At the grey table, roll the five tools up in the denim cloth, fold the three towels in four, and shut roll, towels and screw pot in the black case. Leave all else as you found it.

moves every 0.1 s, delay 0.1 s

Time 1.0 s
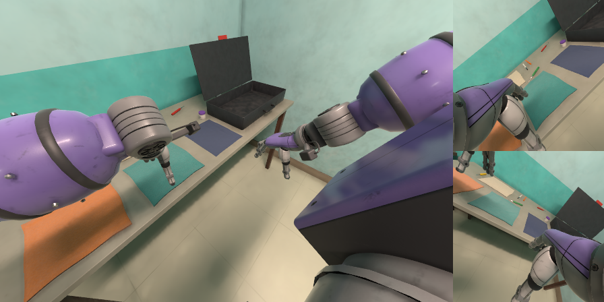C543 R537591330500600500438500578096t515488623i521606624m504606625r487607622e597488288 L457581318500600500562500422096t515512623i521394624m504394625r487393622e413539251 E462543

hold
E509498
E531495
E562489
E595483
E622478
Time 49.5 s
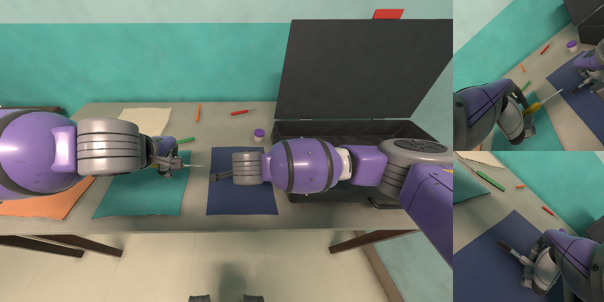C549 R514619323510599500499500600004t518533606i518559608m506545564r490542558e584557287 L464588309497600500501500400004t517467606i519441608m506455564r490457557e391538269 E500549

Rt500497501i500502500
Rt500496501i500503500
Rt499493501i499507500m500499504r500499503
Rt499496500m500500506r500499505
Rt500498499m500500506r500499506
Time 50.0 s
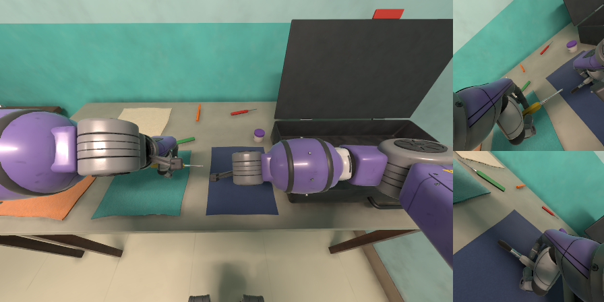C549 R514619323510599500499500600011t518528607i518564608m506544565r490542558e584557287 L464588309497600500501500400004t517467606i519441608m506455564r490457557e391538269 E500549

Rt500500499m500500506r500499505
hold
hold
R500493500m500500501r500500501 Lt501498498
R500486500m500500501e501490503
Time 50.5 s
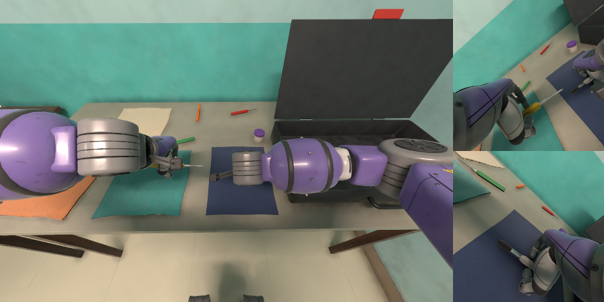C549 R514619323510599500499500600015t517526606i517568608m506544573r490540565e584557287 L464588309497600500501500400004t517467606i519441608m506455564r490457557e391538269 E500549

R500483500
R501482500
R502479500500499500500
R504477500 L501501500
R511473500500498500500 L504502500
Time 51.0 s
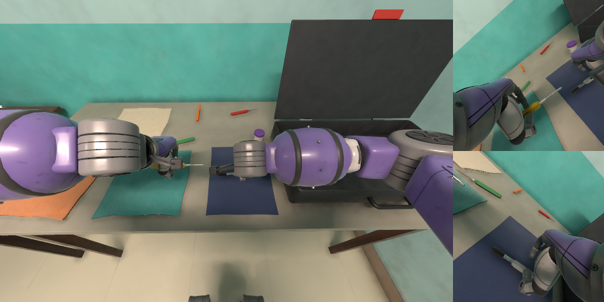C549 R514610323510599500499500600015t517526606i517568608m506544574r490540566e585552288 L464588309497600500501500400004t518467606i519441608m506455564r490457557e391539269 E500549

R519470499e522479494 L507504501
R528467498500498501500 L509505501
R533467497499498501500 L511507501
R535468498499498501500 L513508501
R536471498500498500500 L515509501
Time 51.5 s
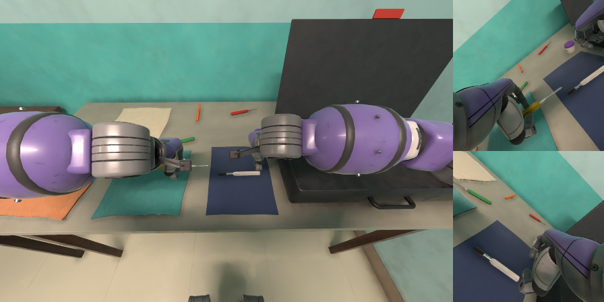C549 R526593322509600501495500600015t517526606i517568608m506544574r490540566e598542283 L468590310497600500501500400004t518467606i519441608m506455564r490457557e394541273 E500549

R533478498500497500500 L516508502
R532481499499497501500e527485471 L519509502
R532484499499498501500e525486470 L523511502
R531485498500498501500 L528511502
R531486499500497501500 L533512502e532510521
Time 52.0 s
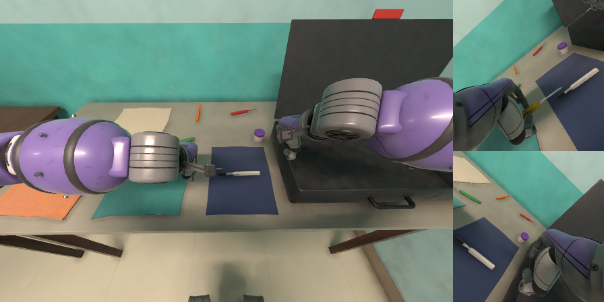C549 R544581321508600501491500600015t517526606i517568608m506544574r490540566e613534267 L478595311497600500501500400004t518467606i519441608m506455564r490457557e403546281 E500549

R532487499500497501500 L537513503e536510521
R533489499500497501500 L541515504e541513520
R533491499500497501500 L545516503e545515518
R533493499500497501500 L548516503e548513515
R531495499 L546515503
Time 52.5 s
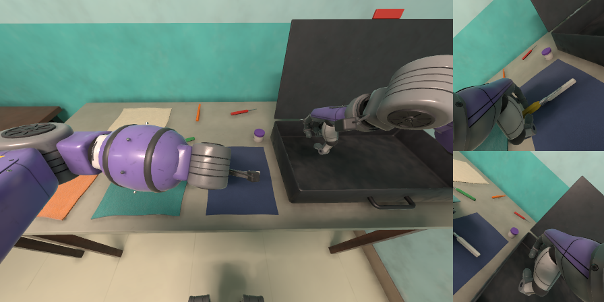C549 R561574320506600501485500599015t517526606i517568608m506544574r490540566e623530250 L499603312496600500501500400004t518467606i519441608m506455564r490457557e425552292 E500549

R520498499499499500500 L530510502
R507500500499499500500
hold
L499500500500501499500
hold
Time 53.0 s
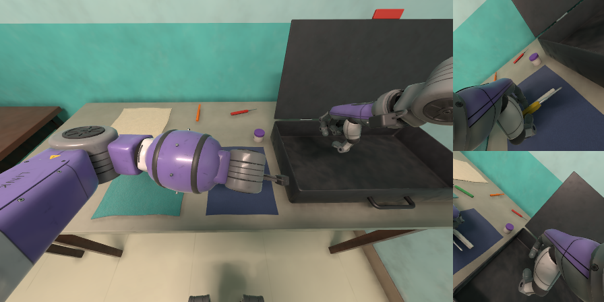C549 R570573320505600501482500598015t517526606i517568608m506544574r490540566e625530242 L511607313496600500501500400004t518467606i519441608m506455564r490457557e438556295 E500549

R500500500
L500501500
L499510501
L499519501
L500519501500501500500
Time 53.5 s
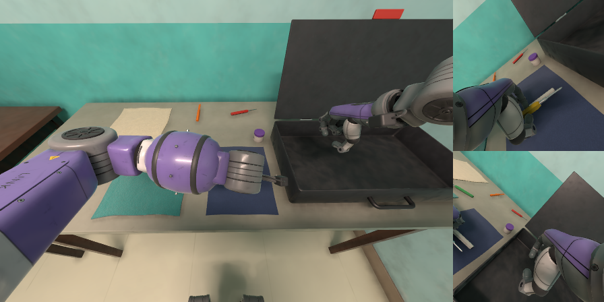C549 R570573320505600501483500598015t517526606i517568608m506544574r490540566e625530242 L511609313497600500500500400004t518467606i519441608m506455564r490457557e437557294 E500549

L500516501
L500513501
L500510500
L500507500
L500505500
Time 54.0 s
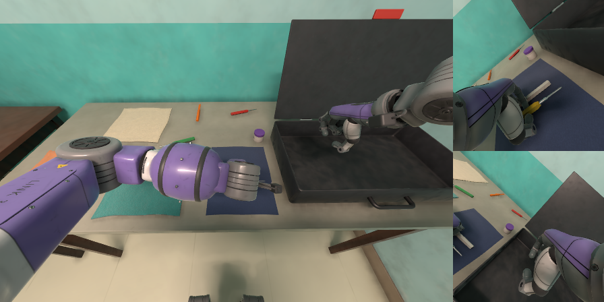C549 R570573320505600501483500598015t517526606i517568608m506544574r490540566e625530242 L511617314497600500499500400004t518467606i519441608m506455564r490457557e437561293 E500549

hold
hold
L500500500
hold
Lt499499499
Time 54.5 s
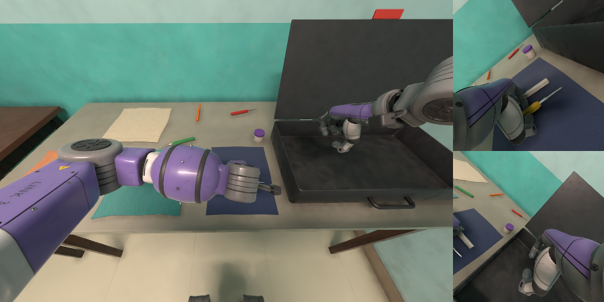C549 R570573320505600501483500598015t517526606i517568608m506544574r490540566e625530242 L511619314497600500499500400004t518467606i519441608m506455564r490457557e437562292 E500549

Lt500499500i500501500
Lt500501500i500499500
Lt500501500
Lt500502500i500498499
Lt500503500i500497500
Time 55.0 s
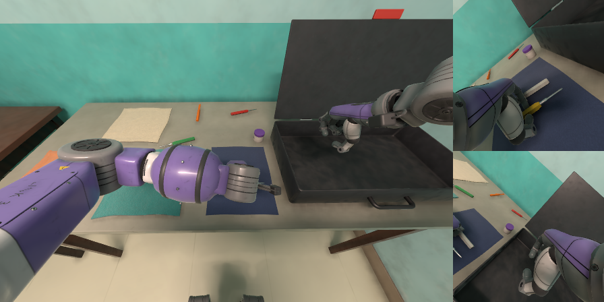C549 R570573320505600501483500598015t517526606i517568608m506544574r490540566e625530242 L511619314497600500499500400005t518468606i519440608m506455564r490457557e437562292 E500549

Lt500504500i499496500
Lt500502499i500497500
Lt500501500i500498500m500500502r500501501
Li500499500m500501505r500502505
Lm500501505
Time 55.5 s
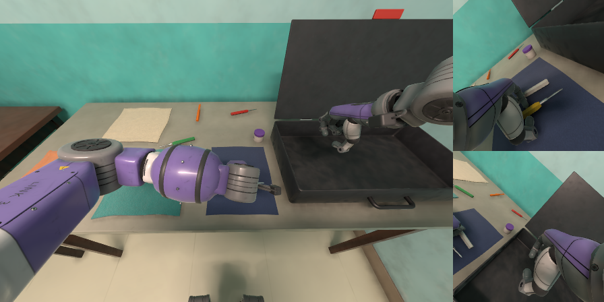C549 R570573320505600501483500598015t517526606i517568608m506544574r490540566e625530242 L511619314497600500499500400011t518472606i518435607m506455565r490457557e437562292 E500549

Lm500501504r500501504
Lm500500504r500500503
Li499500500m500500504r500500503
Lr500500503
Lm500500502
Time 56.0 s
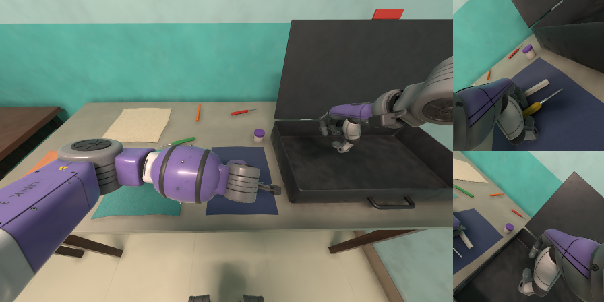C549 R570573320505600501483500598015t517526606i517568608m506544574r490540566e625530242 L511619314497600500499500400011t518472606i518435607m506457572r490459563e437562292 E500549

L500497500
L500490500r500500501e501492504
L500485500
L500485500
L498485501500499500500
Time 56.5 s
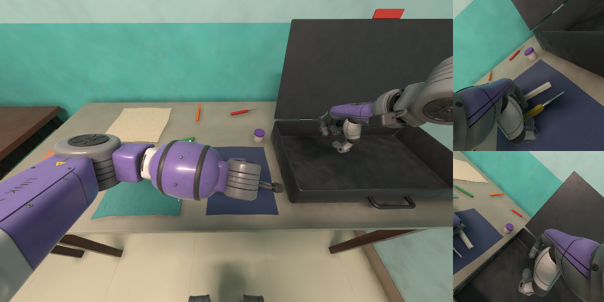C549 R570573320505600501483500598015t517526606i517568608m506544574r490540566e625530242 L512615314497600500499500400011t518472606i517435608m506457574r490459566e437559293 E500549

L496486504500497500500
L490486509500496500500
L481485517500495500500
L473485524500495500500e477486498
L467487529500495499500e472484496
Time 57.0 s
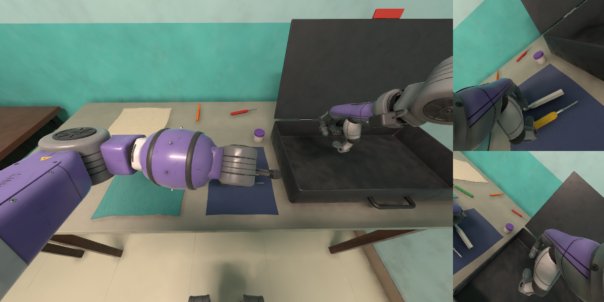C549 R570573320505600501483500598015t517526606i517568608m506544574r490540566e625530242 L507607318497600500505500400011t518472606i517435608m506457574r490459566e433555294 E500549

L463488532500494499500
L461490534500494500500
L462492533500495500500
L465495531500495499500
L468499528501495499500e484493493
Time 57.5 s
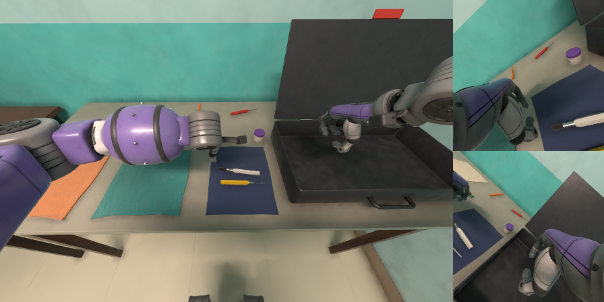C549 R570573320505600501483500598015t517526606i517568608m506544574r490540566e625530242 L487601335498600499515500401011t518472606i517435608m506457574r490459566e418549290 E500549

L469502527501494500500e487494494
L469505526500494500500e489497494
L470508525500495499500
L470510524501495499500
L468513526501495500500
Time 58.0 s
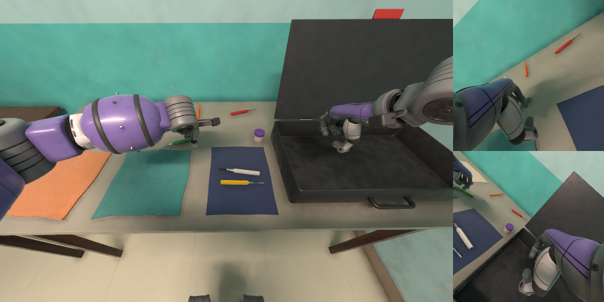C549 R570573320505600501483500598015t517526606i517568608m506544574r490540566e625530242 L470603349499600499524499403011t518472606i517435608m506457574r490459566e412547287 E500549

L469516526501495500500
L470518525501495500500
L475516520501496500500
L487509510
L497502503500499500500e500497501
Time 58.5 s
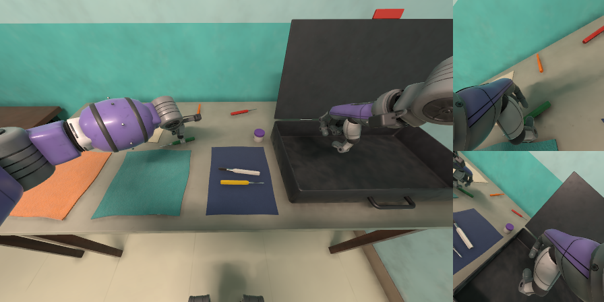C549 R570573320505600501483500598015t517526606i517568608m506544574r490540566e625530242 L454611363500600500533500406011t518472606i517435608m506457574r490459566e410550285 E500549

hold
hold
hold
L500503501t499503500i499497500
L500506502500499500500
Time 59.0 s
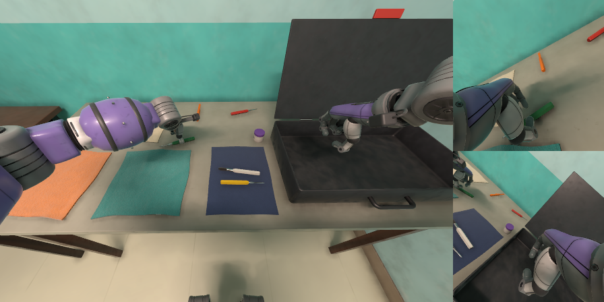C549 R570573320505600501483500598015t517526606i517568608m506544574r490540566e625530242 L454611363500600500534500406011t518472606i517435608m506457574r490459566e411549285 E500549

L500508502i500497500
L500509502500499500500i500499500
L499510501
L500510501
L500510500
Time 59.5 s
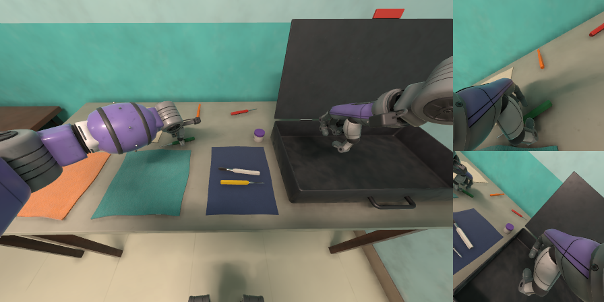C549 R570573320505600501483500598015t517526606i517568608m506544574r490540566e625530242 L453616364500600500535500406016t517475606i517432608m506457574r490459566e412551286 E500549

L500510500
L500507500
L500504500
L500502500
hold
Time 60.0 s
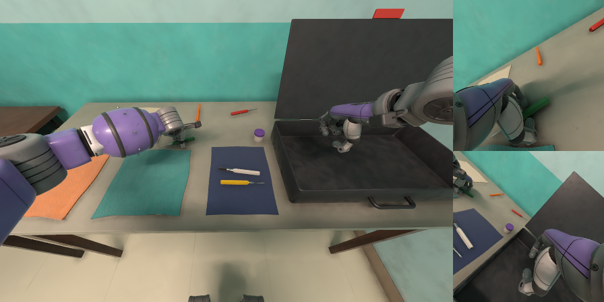C549 R570573320505600501483500598015t517526606i517568608m506544574r490540566e625530242 L453620364500600500535500406016t517475606i517432607m506457574r490459566e413553286 E500549

hold
Lt500495500i500505500
hold
Lt501496500
Lt501498500i501504501
Li500504501
Lt500498500i500504501
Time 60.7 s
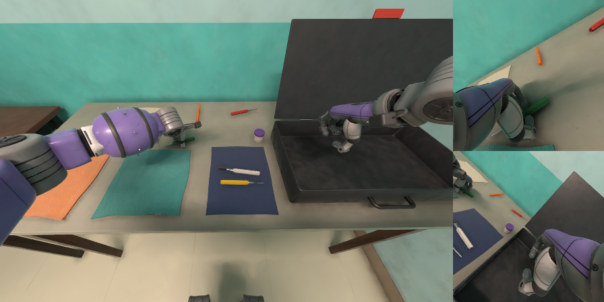C549 R570573320505600501483500598015t517526606i517568608m506544574r490540566e625530242 L453620364500600500535500406008t518470606i518437607m506457574r490459566e413553286 E500549

Lt500497500i501505500
Lt500496500i501505500
Lt500499499i500501499
Lt500497498i500503498m500500497r500500497
hold
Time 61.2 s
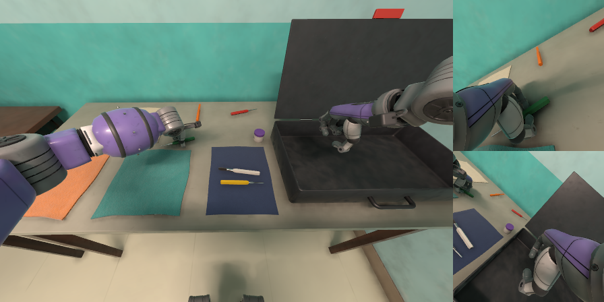C549 R570573320505600501483500598015t517526606i517568608m506544574r490540566e625530242 L453619364500600500535500406004t518468607i518441608m506457574r490459566e413553286 E500549

Lt501496498i501504499m500500497r500500497
Lm500500497r500500497
Lt500497499m500500497
Lm500500497r500500497
L501499500
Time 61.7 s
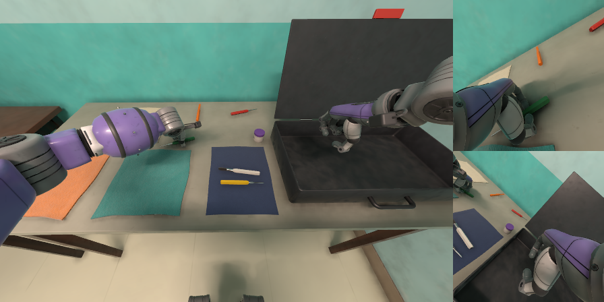C549 R570573320505600501483500598015t517526606i517568608m506544574r490540566e625530242 L453620364500600500535500406004t518467606i519441608m507457569r490459561e413553286 E500549

L501496500m500500497r500499497
L500492500
L499490500
L500490500m500499499r500499499
L500490500
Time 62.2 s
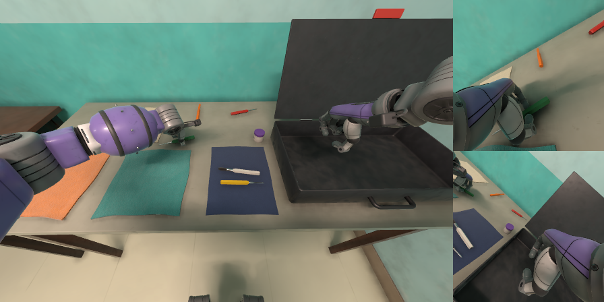C549 R570573320505600501483500598015t517526606i517568608m506544574r490540566e625530242 L453617364500600500535500406004t518467607i519441608m507457565r490458558e412552286 E500549

L500490500
L500491500
L499493500
hold
hold
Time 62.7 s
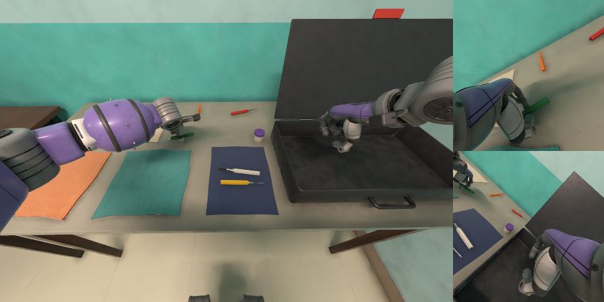C549 R570573320505600501483500598015t517526606i517568608m506544574r490540566e625530242 L453612364500600500535500406004t518467607i519441608m507456565r490457557e411550286 E500549

L501500501
hold
hold
L513493490500502500500e499494501
L527486480500505500500
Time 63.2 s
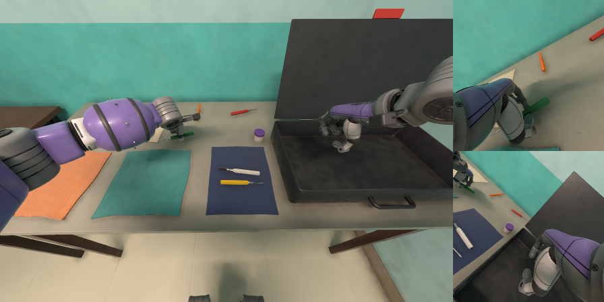C549 R570573320505600501483500598015t517526606i517568608m506544574r490540566e625530242 L454612364500600500535500406004t518467607i519441608m507456565r490457557e412550286 E500549

L533485477500506500500
L534487477500506500500
L533489478500506500500
L533490477500506500500e507497505
L533493477499506500500e509497506
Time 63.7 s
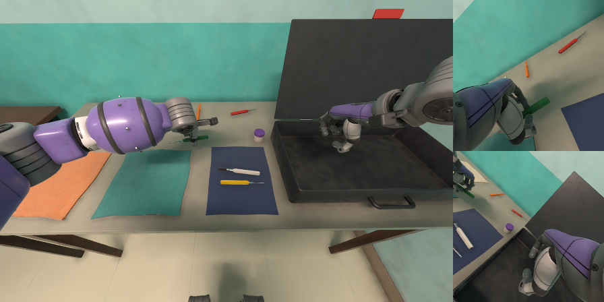C549 R570573320505600500483500598015t517526606i517568608m506544574r490540566e625530242 L472604352500600501524501403004t518467607i519441608m507456565r490457557e413549287 E500549

L534496476499506500500e512501507
L535500476499506500500e515504507
L538502474500506500500e519506508
L540504472500505500500e523507509
L542505470499505500500e527509509
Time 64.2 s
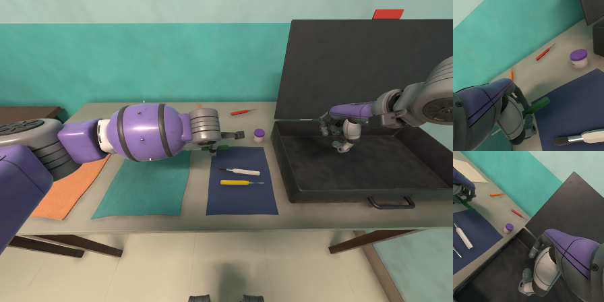C549 R570573320505600500483500598015t517526606i517568608m506544574r490540566e625530242 L491604338500600500513500401004t518467607i519441608m507456565r490457557e420549291 E500549

L544506469499506500500e531509508
L541507471500506500500e531510506
L538508473500506500500e530510505
L532509477500505500500e526509503
L522508485500505500500e517506501
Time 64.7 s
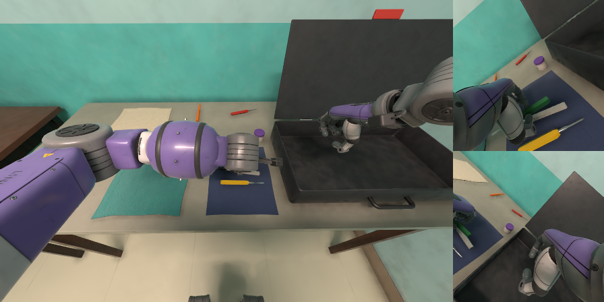C549 R570573320505600500483500598015t517526606i517568608m506544574r490540566e625530242 L513607322500600500503500400004t518467607i519441608m507456565r490457557e436555295 E500549

L514508490499505499500e509505500
L507508495
L502508499500501500500
L500508500
L500508500
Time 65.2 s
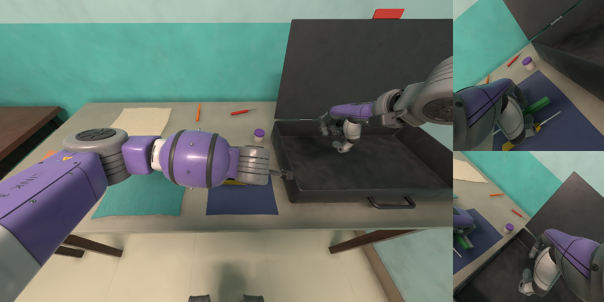C549 R570573320505600501483500598015t517526606i517568608m506544574r490540566e625530242 L519612319500600500497500400004t518467607i519441608m507456565r490457557e442557295 E500549

L500508500
L500508500t501497498i500504498
L499505500
hold
L500500500
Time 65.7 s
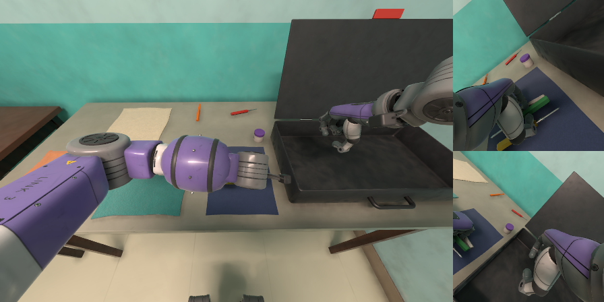C549 R570573320505600501483500598015t517526606i517568608m506544574r490540566e625530242 L518615319500600500497500400004t518467606i518441608m507456565r490457557e442560294 E500549

hold
Lt500498499i500503499
Lt500499500i500501500
Lt500501500i500499500
Lt500501500
Lt500503500i500498499
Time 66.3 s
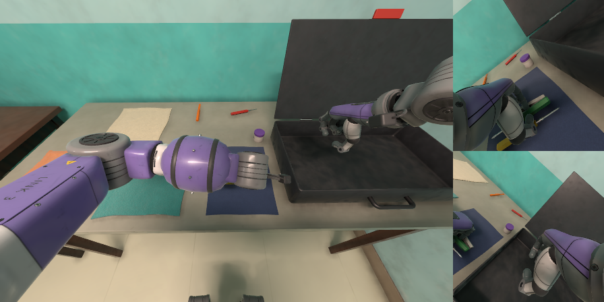C549 R570573320505600501483500598015t517526606i517568608m506544574r490540566e625530242 L518615319500600500497500400005t519468607i518440608m507456565r490457557e442560294 E500549

Lt500503500i500496500m500500501r500500501
Lt499508500i499490500m500501505r500502504
Lt498512500i498486500m500501507r500501505
Lt497515504i497484503m500500506r500501506
Lt497515511i498483511m500500504r500501505
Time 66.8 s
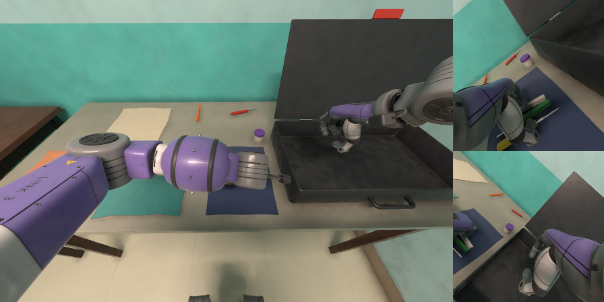C549 R570573320505600501483500598015t517526606i517568608m506544574r490540566e625530242 L518615319500600500497500400022t517479607i517428608m507457570r490459561e442560294 E500549

Lt498515516i499484517m500500503
Lt501514513i500487513
Lt502510506r500500501
Lt501504502i500498501
L500500500t500501500
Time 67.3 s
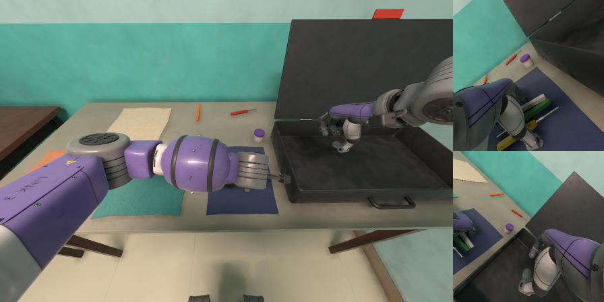C549 R570573320505600501483500598015t517526606i517568608m506544574r490540566e625530242 L518615319500600500497500400053t517500624i515407626m507457574r490460566e442560294 E500549

Lt498500500i500498500
Li500499500
L500499500t499495501i500505501m500500499r500500499
Li500507501m500500497r500500497
L499498500t500501500i500499500m500500501r500500501
L499498500i500496499m500500501r500500501
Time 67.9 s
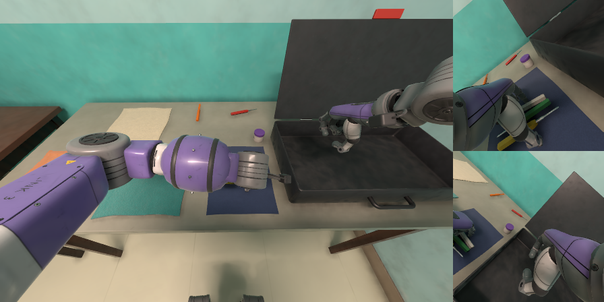C549 R570573320505600501483500598015t517526606i517568608m506544574r490540566e625530242 L518615319500600500497500400049t515497625i515410627m507457573r490460565e442559294 E500549

L498497501500499500500
L498496501
L497496500
L496496500
L495495501500499500500
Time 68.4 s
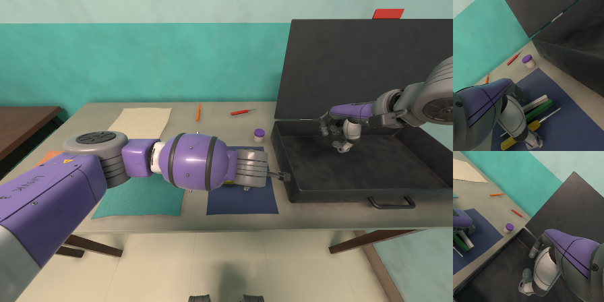C549 R570573320505600501483500598015t517526606i517568608m506544574r490540566e625530242 L517613319500600500498500400054t515500625i515406626m507457574r490460566e441559294 E500549

L495495500
L494495500
L493494500
L492494501500499500500
L493494501e494493501
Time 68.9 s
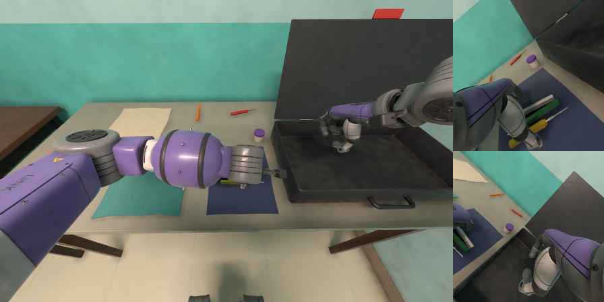C549 R570573320505600501483500598015t517526606i517568608m506544574r490540566e625530242 L514610319500600500499500400054t515500625i515406626m507457574r490460566e438557294 E500549

L496496501
L498498500
hold
hold
L500506500
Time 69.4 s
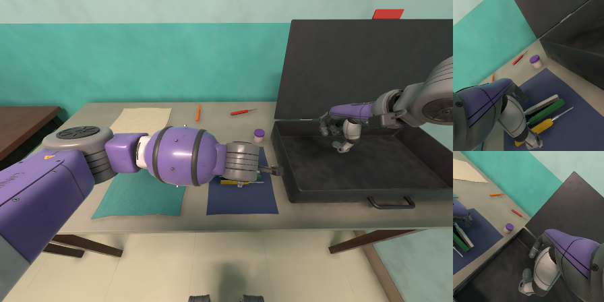C549 R570573320505600501483500598015t517526606i517568608m506544574r490540566e625530242 L512608319500600500500500400054t515500625i515406626m507457574r490460566e436556294 E500549

L501512500
L501514500
L500512501
L500507500
hold
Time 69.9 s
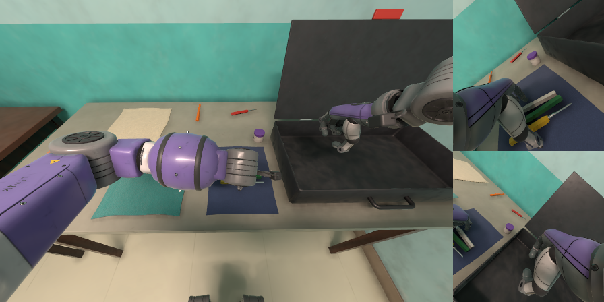C549 R570573320505600501483500598015t517526606i517568608m506544574r490540566e625530242 L512614319500600500500500400054t515500625i515406626m507457574r490460566e436558293 E500549

L500500500
hold
Lt500498500i500502500
Lt500495498i500508494
Lt500491492i500511488
Lt501489485i501511485
Lt501491493i500501502
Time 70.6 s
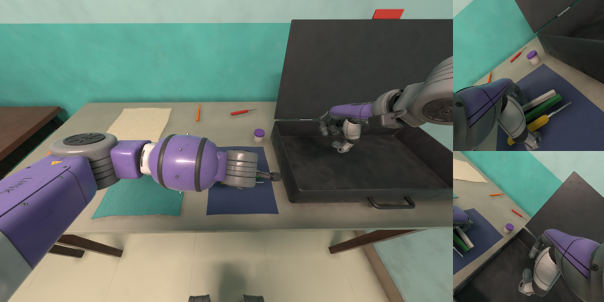C549 R570573320505600501483500598015t517526606i517568608m506544574r490540566e625530242 L512614319500600500500500400040t515492620i515417617m507457574r490460566e436559293 E500549

Lt500495498i500504500m500500497r500500497
Lt500499495i500502495m500500501r500500501
Lt500499496i501502496m499500500r499500500
Lt500497497i500501500m500500498r500499498
Lt500501498i500499497m500500501r500500501
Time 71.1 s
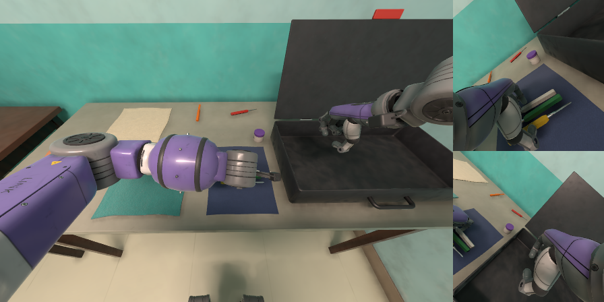C549 R570573320505600501483500598015t517526606i517568608m506544574r490540566e625530242 L512614319500600500500500400031t516485610i516421613m506457574r490460565e436559293 E500549

Lt500501500i500501498m500500501r500500501
Ri500501500 L500499500t500501498i500498498m500500502
L500493500t501495497i501504497
L500486500t502490497i502510497
L500483500t501493499i500503499
